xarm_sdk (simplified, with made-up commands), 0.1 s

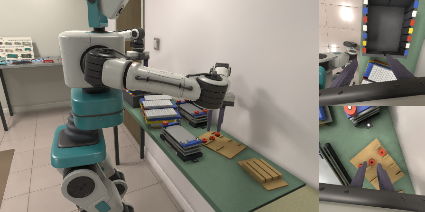R 516 -160 64, 0 0 -100, 90 -43 0, 32. L 300 335 177, 0 0 -100, 94 35 0, 91. Base. Camera 2 -863 500, 32 87 -37, 94 -33 2
right.set_servo_cartesian([516.4, -160.5, 64.4, -179.9, 0.3, 64.5])
right.set_gripper_position(216)
left.set_servo_cartesian([300.5, 335.1, 176.5, 180.0, -0.2, 110.6])
left.set_gripper_position(603)
base.move(0.0, 0.0, 0.0)

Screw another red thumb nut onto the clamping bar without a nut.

right.set_servo_cartesian([516.5, -160.5, 39.4, -179.9, 0.2, 61.5])
